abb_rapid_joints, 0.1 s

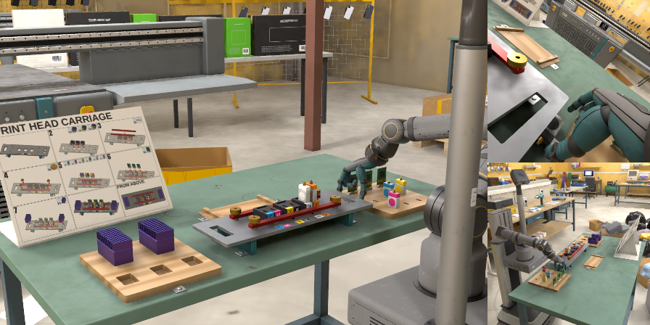R joints -87 -56 -93 110 -47 41 5, 481 -113 859, -6 24 -97, 99 11 -3, 42, tips 13 2 104, 13 77 106, 5 37 62. Torso joints 429. Base. Camera -693 1029 1390, 80 -54 -26, -56 -83 -1
MoveAbsJ [-87.1,-55.9,-93.0,110.0,-46.6,40.5,4.5], vmax, fine, tool0;
g_MoveTo 41.9;
Set_thumb [12.6,2.0,104.4];
Set_index [12.6,76.5,105.8];
Set_middle [5.3,36.5,62.4];
Set_torso [429.2];
Set_base [0.0,0.0,0.0];

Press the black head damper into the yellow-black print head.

MoveAbsJ [-87.1,-55.8,-93.0,110.2,-46.7,40.2,4.7], vmax, fine, tool0;
g_MoveTo 41.7;
Set_thumb [12.7,2.2,104.8];
Set_index [12.6,76.7,105.8];
Set_middle [5.3,36.6,62.0];
Set_base [-0.1,0.0,0.0];
